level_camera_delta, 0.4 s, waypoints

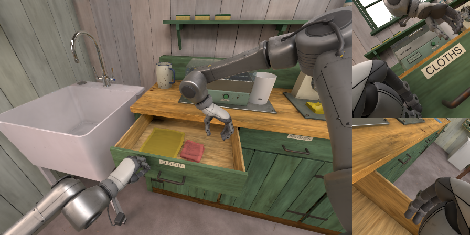R 166 386 486, 0 100 0, 99 0 -16, 40, tips 14 22 134, 25 78 136, 7 79 135, -11 79 131. L -121 488 387, 35 70 62, -34 71 -61, 0, tips 17 -43 134, 25 -55 135, 6 -51 134, -11 -51 129. Camera 1254, 0 54 84, 100 0 0

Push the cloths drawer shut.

R500502502500500500501t500500500i500500500m500500501r500500500 L538504660499500500500t501496499i499503499m500498501r500495502
